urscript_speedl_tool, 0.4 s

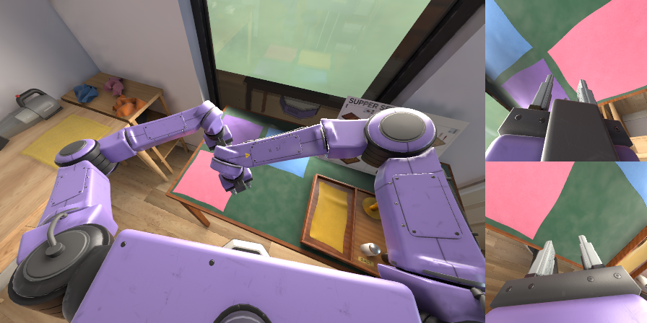R -7 558 236, 15 99 6, 91 -16 38, 47. L -76 558 400, 15 99 6, -91 17 -38, 47. Base. Head 10 58. Camera 689, 0 85 53, 100 0 0

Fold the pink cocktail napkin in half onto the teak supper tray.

speedl(in_tool([0.050, 0.003, 0.013, 0.16, 0.04, -0.47]), a=5) # right
rq_move(127) # right
speedl(in_tool([-0.036, 0.082, 0.002, -0.15, -0.05, -0.47]), a=5) # left
rq_move(128) # left
set_base([0.000, 0.000, 0.000])
set_head([0.00, 0.00])
